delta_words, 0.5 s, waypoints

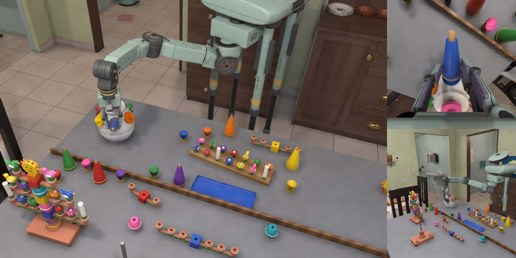R -299 919 1074, 0 100 0, -98 0 -17, 41. Base. Camera 1085, 2 66 75, 100 -3 0

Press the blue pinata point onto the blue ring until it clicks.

R left 2 down 5 away 8 tipnear 1 close 3 B499500500
